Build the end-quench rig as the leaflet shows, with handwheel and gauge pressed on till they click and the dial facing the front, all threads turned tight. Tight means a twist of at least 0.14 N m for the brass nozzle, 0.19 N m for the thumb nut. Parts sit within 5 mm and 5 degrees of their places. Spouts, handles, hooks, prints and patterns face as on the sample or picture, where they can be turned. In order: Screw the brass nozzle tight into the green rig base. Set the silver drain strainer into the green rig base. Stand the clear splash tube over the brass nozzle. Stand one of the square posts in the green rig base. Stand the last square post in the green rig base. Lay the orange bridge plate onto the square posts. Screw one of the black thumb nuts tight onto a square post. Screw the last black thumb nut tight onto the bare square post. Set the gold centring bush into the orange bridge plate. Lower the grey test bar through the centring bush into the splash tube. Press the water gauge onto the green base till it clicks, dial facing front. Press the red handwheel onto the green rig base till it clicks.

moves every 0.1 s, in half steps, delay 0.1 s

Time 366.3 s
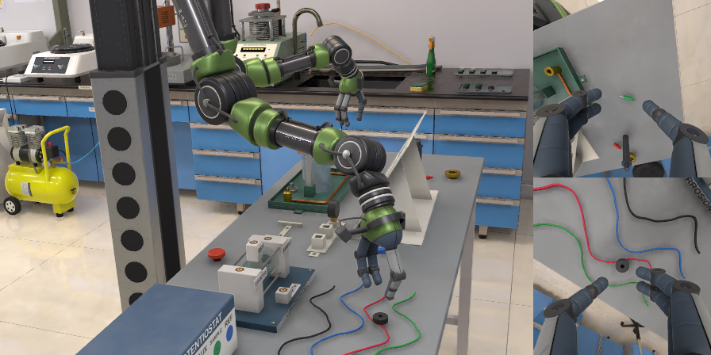C518 R545641518500600500460500592038t500472645i512527646m488527647e476565590 L563622760500600500571500571056t500537645i512464647m488463646e467573724

hold
hold
hold
hold
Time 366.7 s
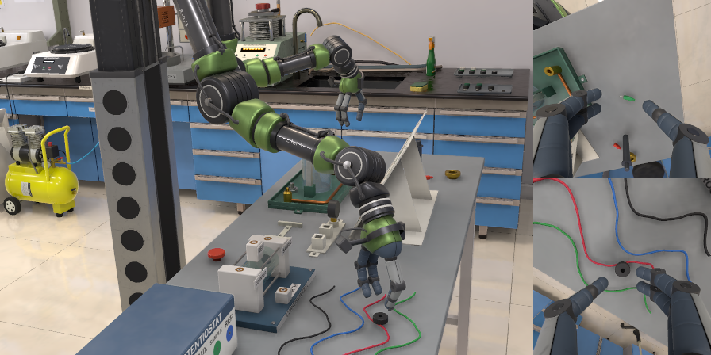C518 R545645518500600500460500592038t500472645i512527646m488527647e476564590 L563622760500600500571500571056t500537645i512464647m488463646e467573724

hold
R500512500
R498526499501498498500
R498540501
R498546501
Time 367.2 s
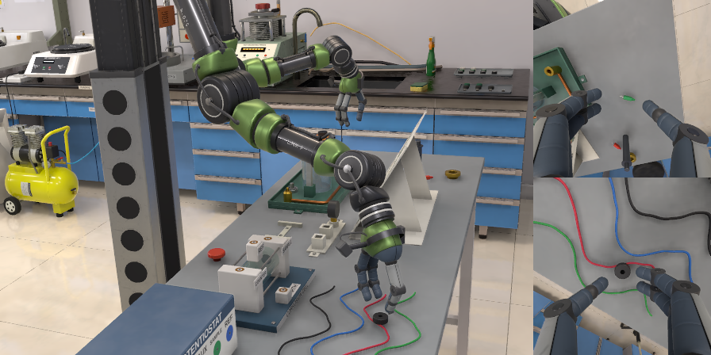C518 R545647518500600500460500592038t500472645i512527646m488527647e477564589 L563622760500600500571500571056t500537645i512464647m488463646e467573724

R499542502500500500500
R499534502t500504500i500497500m500495500
R499522502t500505500i500496500
Rt500505500i500496500m500495500
